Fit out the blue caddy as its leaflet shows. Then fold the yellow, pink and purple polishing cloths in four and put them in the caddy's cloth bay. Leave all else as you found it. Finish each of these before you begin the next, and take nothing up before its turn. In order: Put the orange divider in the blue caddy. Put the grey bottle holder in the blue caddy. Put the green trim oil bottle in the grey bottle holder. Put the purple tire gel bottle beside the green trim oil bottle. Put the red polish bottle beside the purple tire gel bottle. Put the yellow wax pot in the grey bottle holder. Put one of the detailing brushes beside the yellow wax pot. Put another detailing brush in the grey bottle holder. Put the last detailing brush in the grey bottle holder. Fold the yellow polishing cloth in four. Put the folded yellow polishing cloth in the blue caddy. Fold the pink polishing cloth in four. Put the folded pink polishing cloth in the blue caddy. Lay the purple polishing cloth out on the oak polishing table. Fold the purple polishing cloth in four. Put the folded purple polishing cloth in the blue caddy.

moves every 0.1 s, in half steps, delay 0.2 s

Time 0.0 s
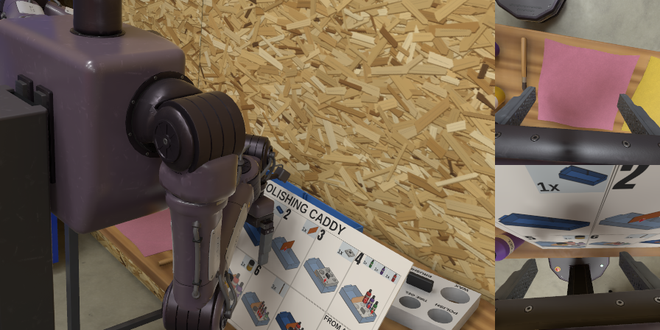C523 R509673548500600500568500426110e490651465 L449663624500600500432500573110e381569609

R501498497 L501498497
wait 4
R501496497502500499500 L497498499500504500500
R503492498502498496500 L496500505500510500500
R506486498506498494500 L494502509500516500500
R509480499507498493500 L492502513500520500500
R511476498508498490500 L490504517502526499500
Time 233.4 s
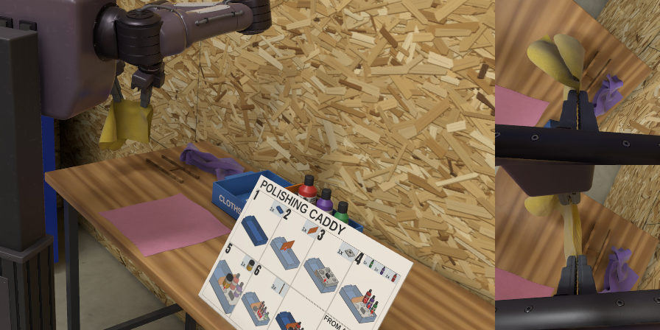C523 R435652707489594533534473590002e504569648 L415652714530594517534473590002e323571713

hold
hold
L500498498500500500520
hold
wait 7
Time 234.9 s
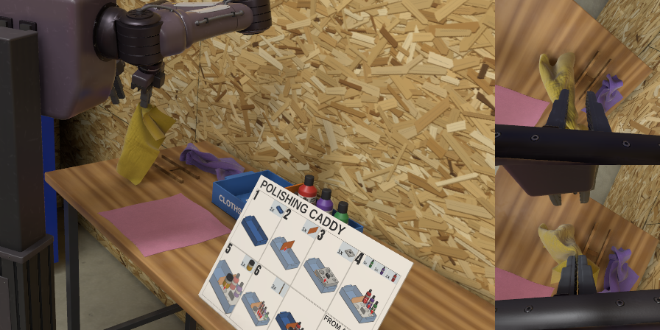C523 R435652707489594533534473590002e504569648 L415652714530594517534473590022e323571713

R500492498502500500500 L488486502497502496500
R498490498 L484484504495502495503
R496488497504500499500 L478482505493502491500
R494482497504500497500 L474482505492504489504
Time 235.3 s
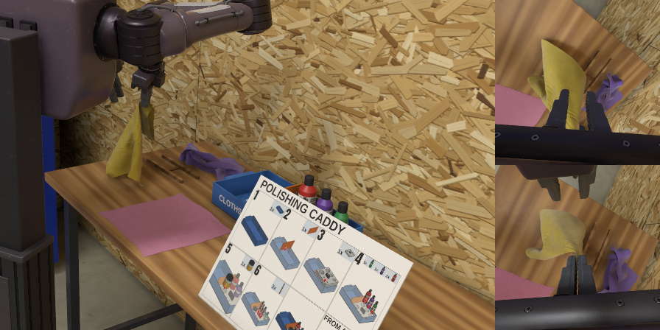C523 R435651707489594534534472590002e505568647 L413650714532593515534473590022e318571711

R492478499506500497500 L471486508492504487500
R488474502508500497500 L469490510490504485500
R486468502510500497500 L467496510490506483500
R484464502510500497500 L465500511489506479500
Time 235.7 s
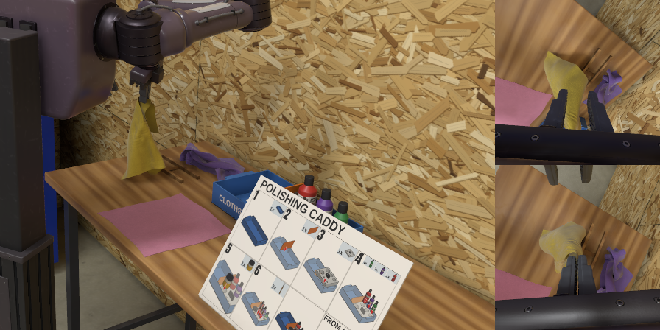C523 R434647707490592537534468589002e504566648 L407647717541591509534476591026e304573705

R482464500512500496500 L463504511487506477500
R482462500511500494500 L463504511487506477503
R482462502511500494500 L463504511487504477500
R484464502512500496500e483474508 L463502513487504479500
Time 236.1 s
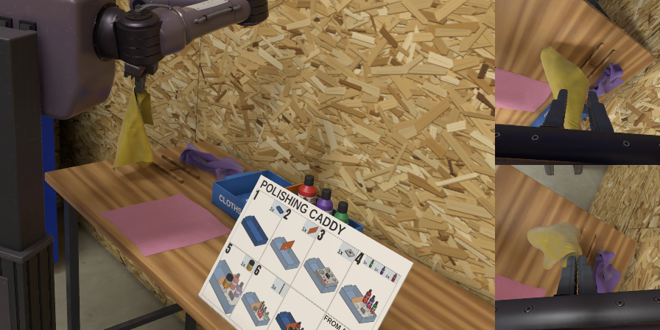C523 R430639708493589544533460586002e501562650 L400647720555584498535479591026e290578695

R486466502510500497500e483470506 L467502510489504481500
R490472499508500497500e484470504 L475502507492504483500
R494480497508500497500e486474502 L482500504494502489500
R496486499e490478499 L488498502497502492500
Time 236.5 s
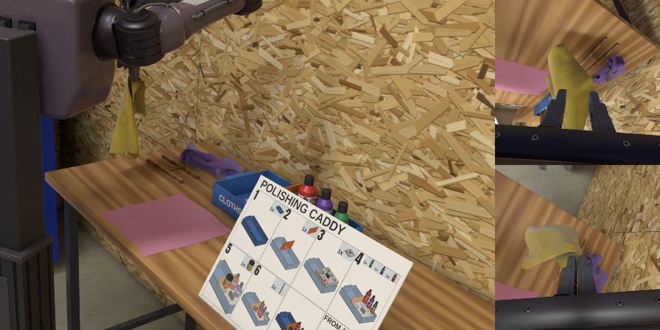C523 R426632709496586551531453582002e497555651 L392648723567574489535482592029e283580688

R498492498502500500500e494486499 L494500499497502496500
Re498498500
hold
hold
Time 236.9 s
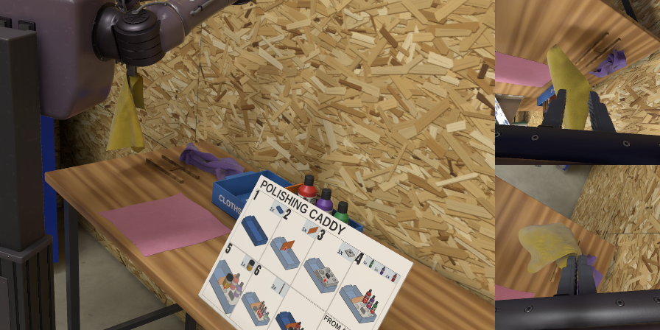C523 R425629709497584553531450581002e495552651 L389648724570570486535482592029e282580687

hold
R501498496
L502498498
R503498496 L504498497
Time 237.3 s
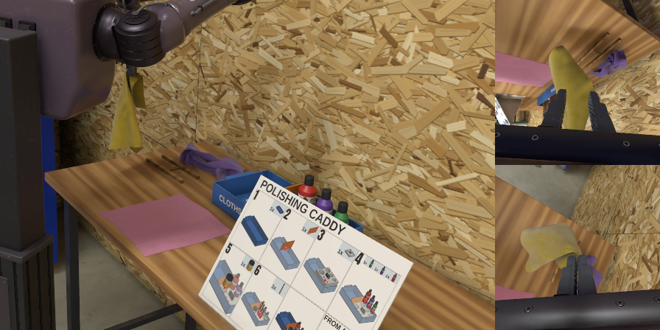C523 R425629709497584553531450581002e495552651 L389648724570570486535483592029e282580687

hold
hold
hold
hold
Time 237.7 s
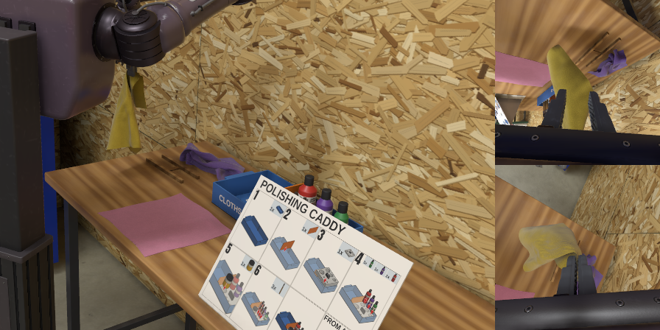C523 R425629709497585553531450581002e496552651 L389648724570570486535483592029e282580687

hold
hold
hold
hold
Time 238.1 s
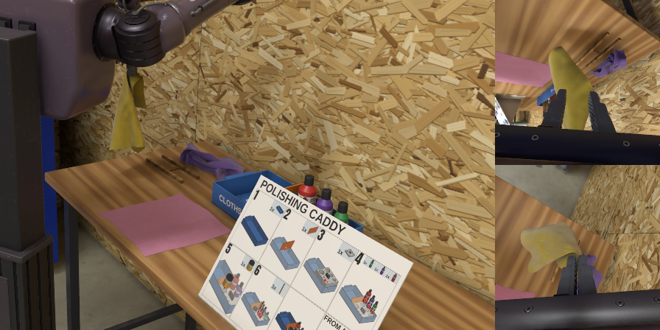C523 R425629709497585553531450581002e496552651 L389648724570570486535483592029e282580687

hold
hold
hold
hold
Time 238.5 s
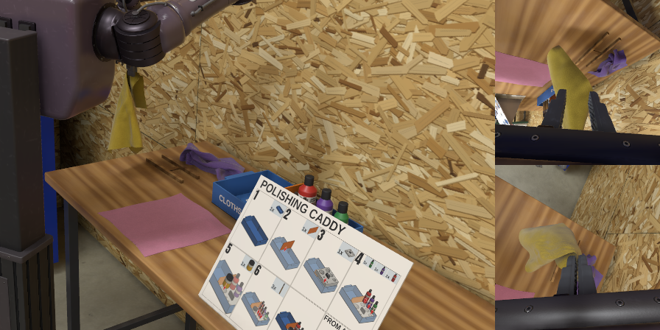C523 R425629709497585553531450581002e496552651 L389648724570570486535483592029e282580687

hold
hold
R496502499 L499502496
R488508502 L496504497500500502500
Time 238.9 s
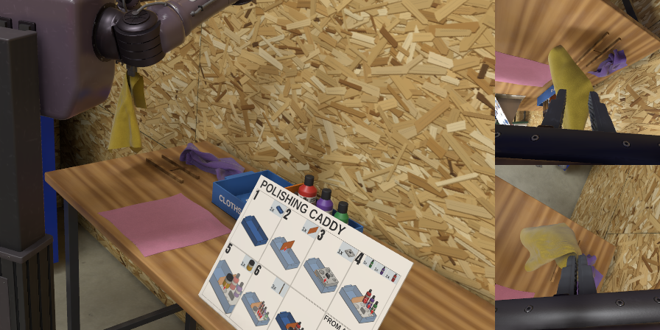C523 R425629709497585553531450581002e496552651 L389648724570570486535483592029e282580687

R480514505 L492508497501498506500
R475518507 L490510499499498508503
R469522508 L488512498499500508500
R467526508 L486514498501500508500
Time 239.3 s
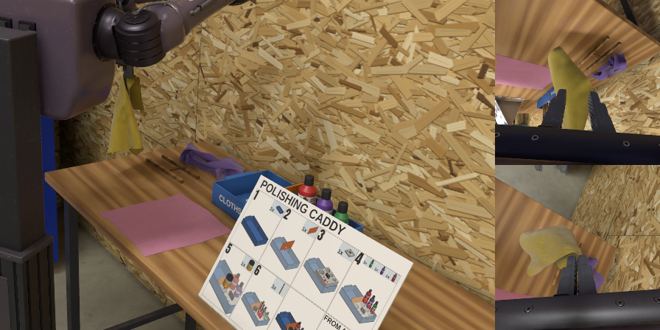C523 R421633710497585553531450581002e492553655 L388650724568572487535484592029e283580687

R472528506 L483516496501498510500
R482526502 L483516496499498510500
R494524499500500502500 L483516496499498510500
R503524496 L486516498501498510500
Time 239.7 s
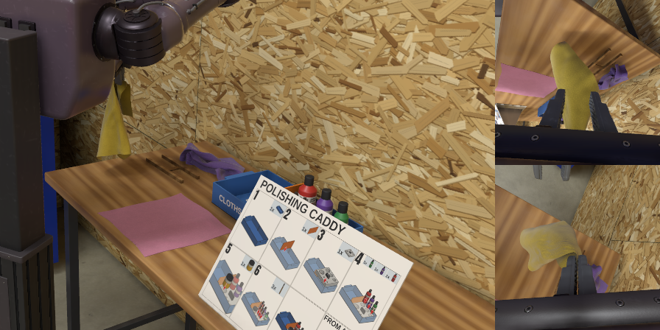C523 R415639713497585553531450581002e485557661 L384654724563577487536487593032e283581687

R513522492498500502500 L486516498501500510500
R519520489e513508494 L486516498499500510500
R521520487498500500500 L488516498499498510500
R523520487498500500500 L489520495502498512503
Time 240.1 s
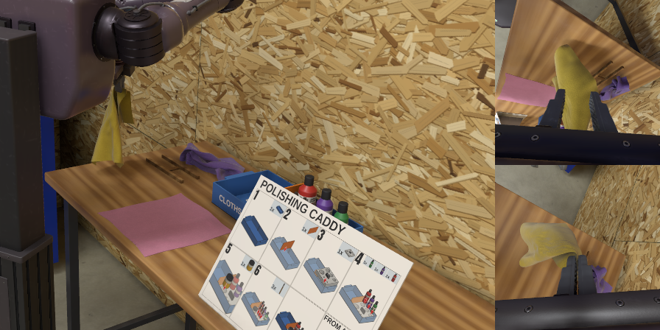C523 R417644712496585552532451582002e488559660 L380658724557581488536489593032e283580688

R523520489498500502500 L493522493502498512500
R523518489498500502500 L499524492502500512500
R524518487 L505528491502500514500
R525518489498500502500 L509530491502498516500e528496531
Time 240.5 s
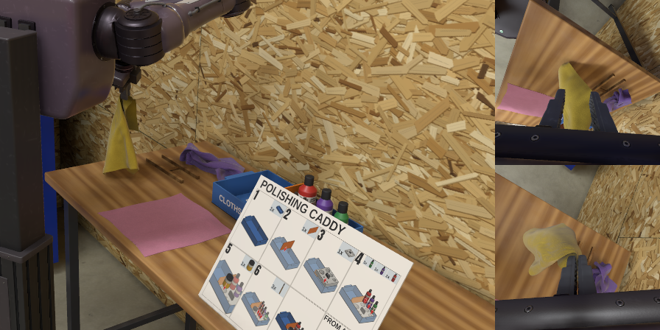C523 R421648710495586551532453582002e491561659 L378662723551585489535491593032e284581689

R525518489 L513530488502498516500
R524518487498498502500 L515530488504500514500
R524518487 L513532488502500514500
R523516489 L513532488502500516500
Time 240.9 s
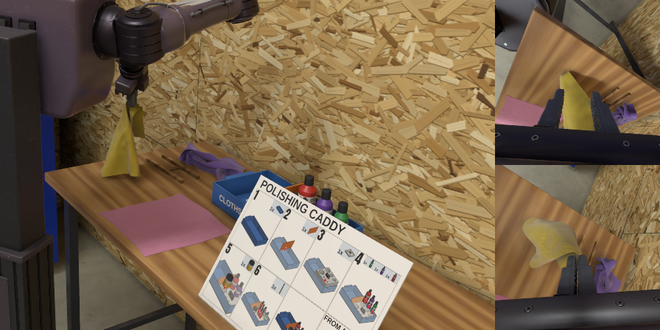C523 R427653708493587550532455583002e498565654 L381670721540591490536494593035e291581696

R523516489498500502500 L513532488502500516500
R525516489 L515532488502500516500
R524518487 L515530488504498516500
R523518487498498502500 L513530488504498514500
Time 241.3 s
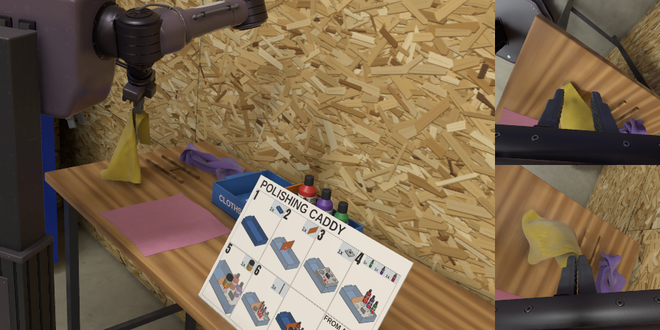C523 R432657706492587549532456584002e503568649 L384678720528595491536498593035e299583702

R521514489 L511526489502500512500
R517510490500500502500 L509520491502500512500
R511508492e508498487 L507516493503500510500
R509506495e503498494 L503512496e524500511
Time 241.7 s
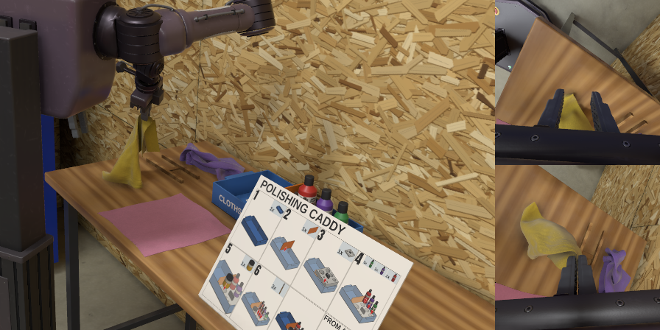C523 R436661704491587548533457584002e507570645 L386684718519598493536500593035e307585707

L502504498500500502500
hold
hold
hold
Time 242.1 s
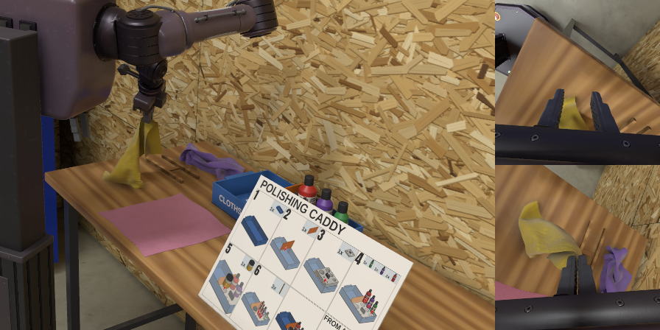C523 R438662703490587548533457584002e508570644 L387686717516598494535500593035e310585708

hold
hold
R500500500 L498498498
hold
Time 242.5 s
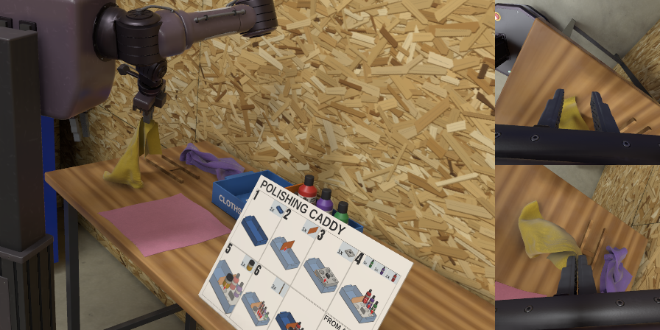C523 R438662703491587548533457584002e508570644 L387686718516598494536500593035e310585708

R498498498
hold
hold
hold
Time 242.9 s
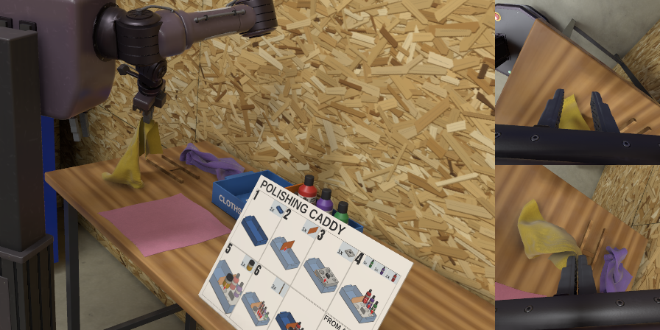C523 R437662704491587548533457584002e507570644 L387686718516598494536500593035e310585708

hold
hold
hold
hold
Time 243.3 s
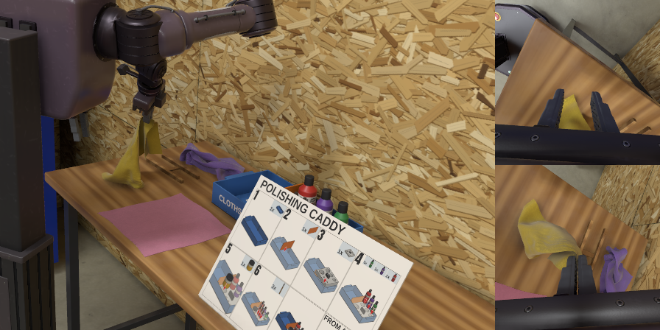C523 R437662704491587548533457584002e507570644 L387686718516598494536500593035e310585708

L503502496500504500500
L507506493500510500500
L513508492500516502500
L517510490502520502500
L521514487502524502500
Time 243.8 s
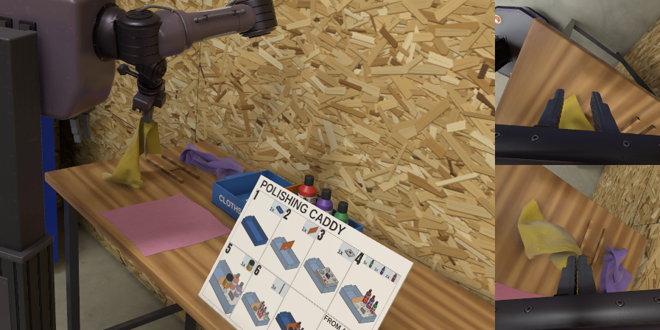C523 R437662704491587548533457584002e507570644 L388687717515599493542500591035e312586709

L522516485502530502500
L524516485502532502500
L524518485502532502497
L524518485500532502500
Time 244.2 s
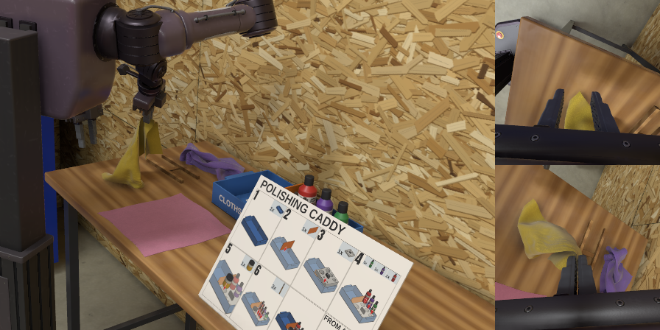C523 R437662704491587548533457584002e507570644 L393691714512599491561499580035e320587712

L524518487500530502500
L524518485502530502500
L522518485502532502500
L523518487502530502500
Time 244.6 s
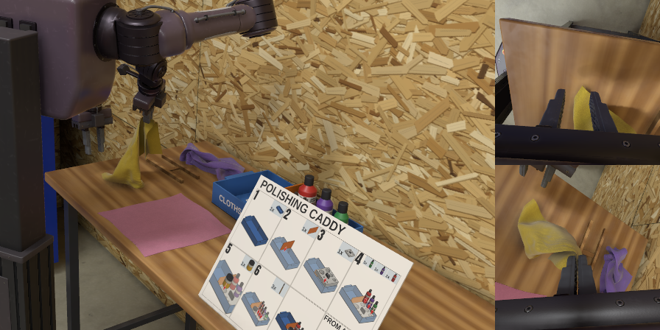C523 R438662704491587548533457584002e507570644 L399695711508599490578500563032e329589714

L524520487504528501500e547504504
L524522487504528501500e553502503
L524524487504526501500e546508500
L523526489504522501500
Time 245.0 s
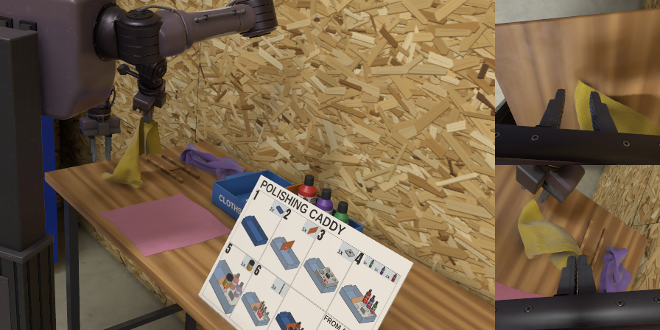C523 R437662704491587548533457584002e507570644 L404700709505599490590500543032e339590715

L517526492504520501500
L513524492504514501500
L509520493502510500500
L505514495502506500500
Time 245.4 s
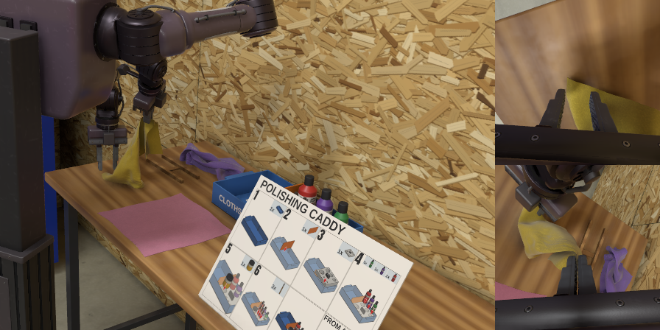C523 R438662704490587548533457584002e507570644 L408706707502600493596500529032e347593714

L500512498
L498508498
L498506498
L500502498500500500497
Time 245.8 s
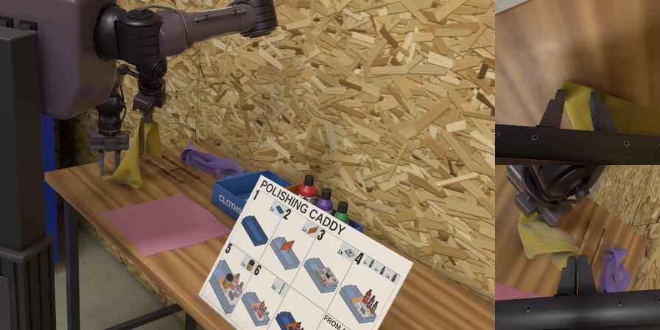C523 R438662704490587548533457584002e507570644 L409709707502600493596500527032e349595713

hold
hold
hold
hold
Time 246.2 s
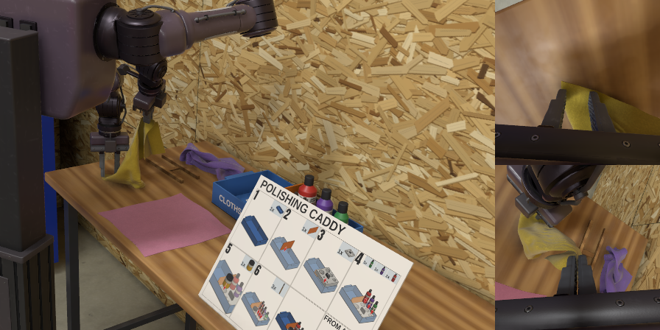C523 R438662704490587548533457584002e507570644 L410710707502600493596500527029e349595713

hold
hold
hold
L496500499
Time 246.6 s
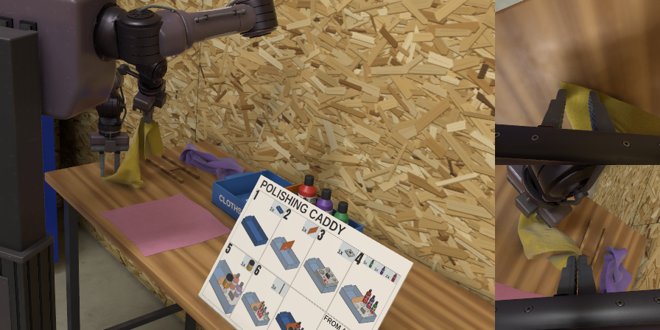C523 R438662704490587548533457584002e507570644 L409710707502600493596500527029e349595713

hold
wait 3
L500498498
L504500497
L506502497
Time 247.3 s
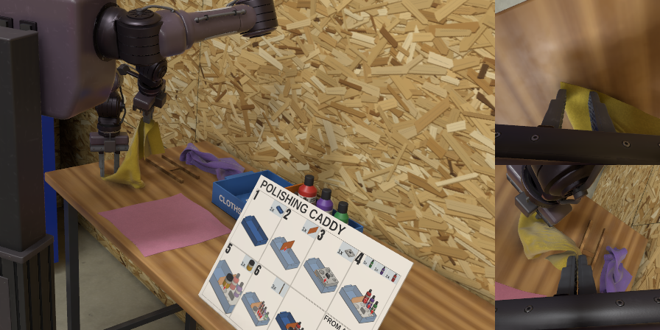C523 R438662704490587548533457584002e507570644 L409710707502600493596500527029e349595713

hold
L500502498
hold
L498504498500500500494
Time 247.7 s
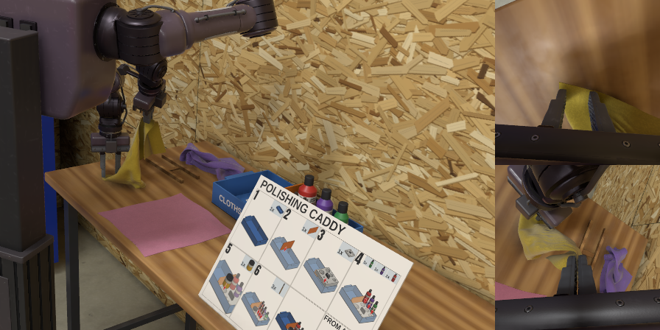C523 R438662704490587548533457584002e507570644 L410710707502600493596500527029e350596713

L498506498
hold
hold
hold
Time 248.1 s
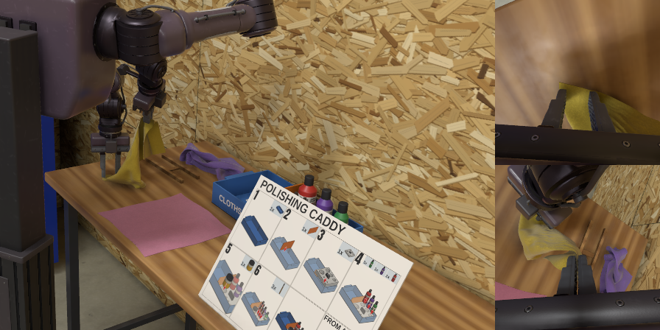C523 R438662704491587548533457584002e507570644 L410710707502600494596500527027e350596713

hold
L498504498500500500494
hold
hold
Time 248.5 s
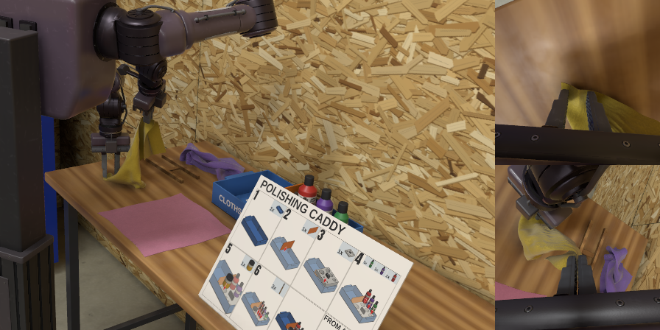C523 R438662704490587548533457584002e507570644 L410710707502600494596500527017e350596713

L496506497
L496506497500500500493
hold
hold
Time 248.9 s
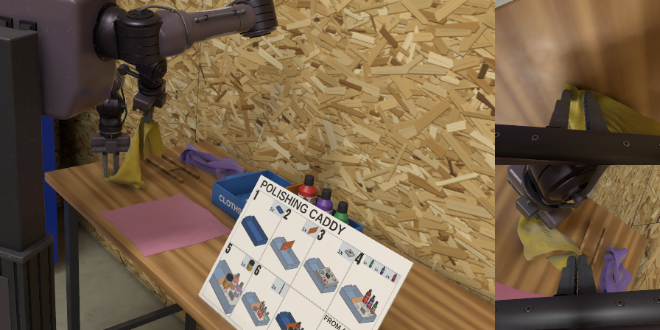C523 R438662704490587548533457584002e507570644 L410710707502600494596500527011e350596713

L496504499
L496504499498500500497
L498506498498500500497
hold
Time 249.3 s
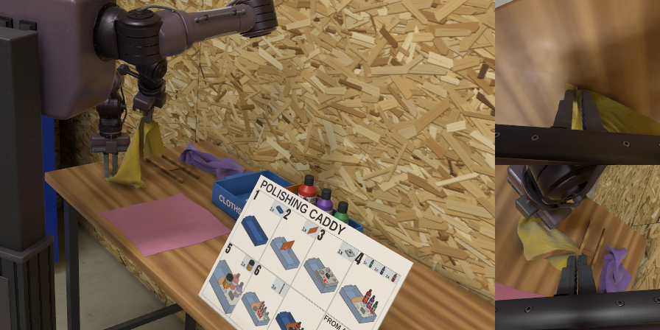C523 R438662704490587548533457584002e507570644 L410710707502600494596500527006e350596713

L496504499
L496504499500500500495
hold
L498506498
hold
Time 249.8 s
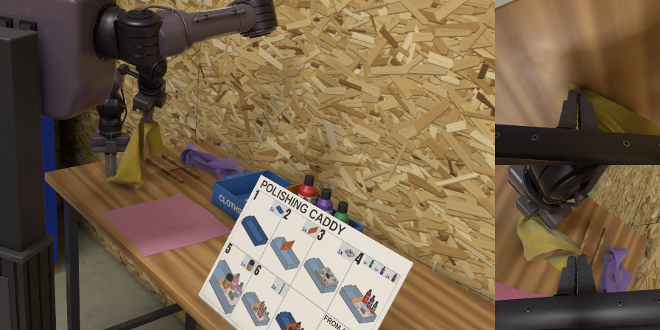C523 R438662704490587548533457584002e507570644 L410710707502600493596500527002e350596713

hold
hold
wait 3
L498504498
hold
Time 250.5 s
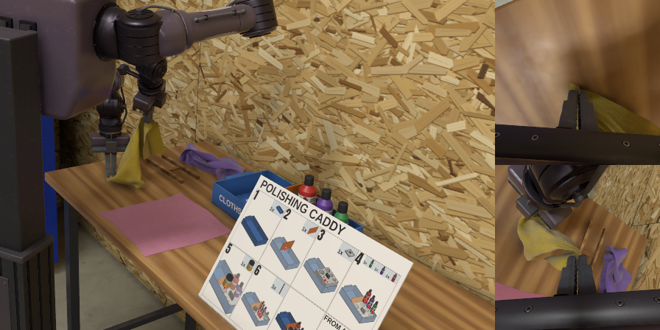C523 R438662704490587548533457584002e507570644 L410710707502600493596500527002e350596713

hold
L496500499
L496496499
R498496498 L498490498
R498494498498500500500 L498484498
R498494498 L496476503500498500500
R498494500 L495468507500494498500
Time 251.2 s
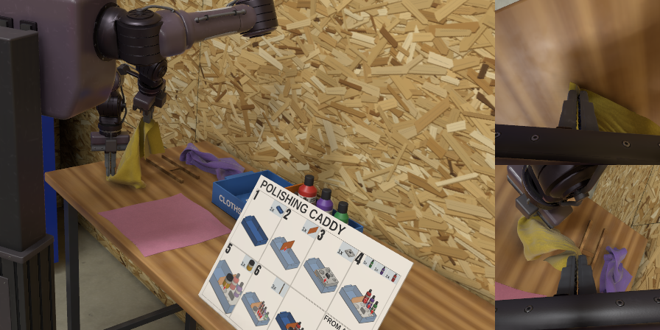C523 R438661704490588547533458585002e507569644 L410708707502600493596500527002e349595713

R500494502 L493462511499492496500
R500492502498502498500 L490458517499490496500
R501490504 L487454522499488494500
R503490504498502498500 L485450524501486492500
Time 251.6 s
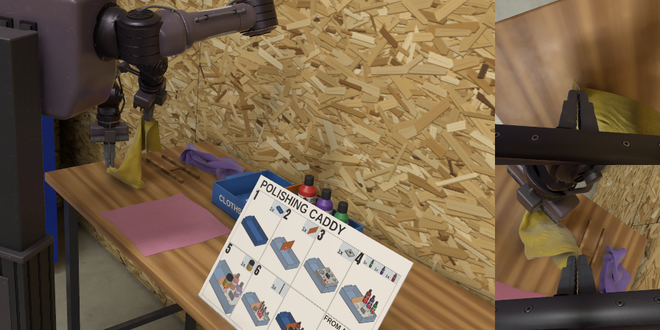C523 R438660704491588547533459585002e507568644 L409700710505600493595498532002e343590715

R503488504498504498500 L485448526499484492500
R503488504 L485448526499484492500
R503488504498502500500 L483448526499484492500
R504488503498504498500 L486448528501484492500e463472497
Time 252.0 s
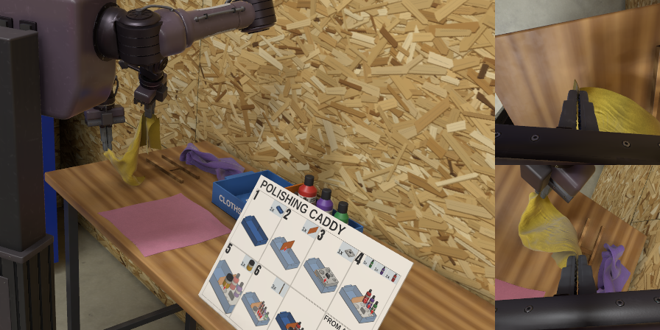C523 R439658706493589545534460585002e506567645 L406690715511599494591493542002e335586715

R506488503498504498500 L487448526501484492500
R506490503496504501500 L489446526501484492500
R507488505496504501500 L491446525501482492500
R507488505498504500500 L493446527503482494500
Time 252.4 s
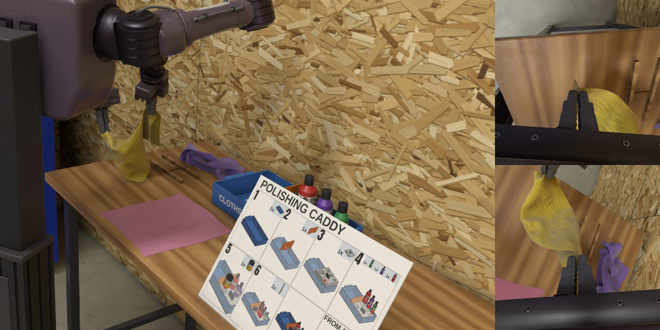C523 R440656707494590544536461585002e505566645 L403679721518598496584487552002e325580714

R509490505498504500500 L495444527503482494500
R511490505496504501500 L497444527503482494500
R509488505496506501500 L499444524503482494500
R509488505 L497446525503482494500
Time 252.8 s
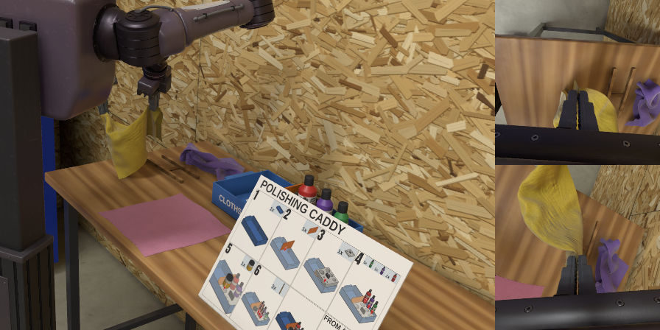C523 R442654709495591542539464584002e505565645 L402667728524597501575481563002e317576711

R508490503498504500500 L497452521503482494500
R506492501498504500500 L498460516503486494500e493484495
R504494501 L498470512501490496500
R504496501498502500500 L499478508502494498500
